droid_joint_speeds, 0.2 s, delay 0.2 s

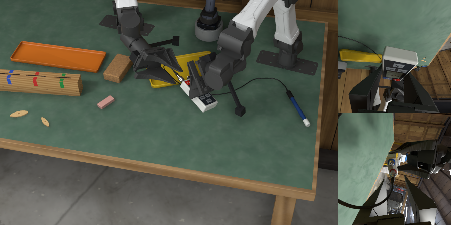R joints 32 9 130 -33 63 62, 395 38 144, 49 83 -25, -19 38 91, 48. L joints 14 20 88 68 44 -106, 415 118 115, -12 -71 -69, 87 -41 27, 55. Camera 1505 527 1250, -63 -29 -72, -39 92 -4

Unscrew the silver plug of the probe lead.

[0.06, 0.11, -0.01, -0.05, 0.00, 0.00, 0.60, 0.00, 0.00, 0.00, 0.00, 0.00, 0.00, 0.41]
